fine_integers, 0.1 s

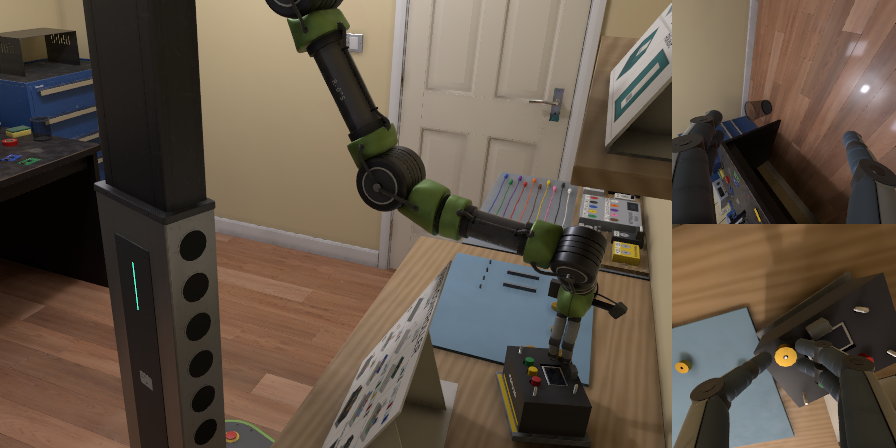R 254 -730 954, -1 0 -100, -99 -16 1, 25, tips 0 -22 145, 12 21 146, -12 21 146. L 216 647 917, 54 41 -74, -62 -40 -67, 126, tips 0 75 145, 12 -74 147, -12 -74 147. Base. Camera -751 -1027 1620, 69 59 -41, 66 -75 3
25394,-73027,95433,23881,-20318,-56,2546,0,-2161,14472,1151,2065,14629,-1151,2125,14636,21648,64659,91743,-21513,11498,-3941,12610,0,7516,14544,1152,-7406,14654,-1151,-7406,14654,0,0,0

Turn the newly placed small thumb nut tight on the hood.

25416,-72957,95444,28451,-13355,10,2526,0,-2077,14505,1152,1921,14661,-1151,1952,14637,21654,64666,91738,-21526,11500,-3938,12610,0,7519,14542,1151,-7410,14652,-1152,-7410,14652,-9,-6,-2
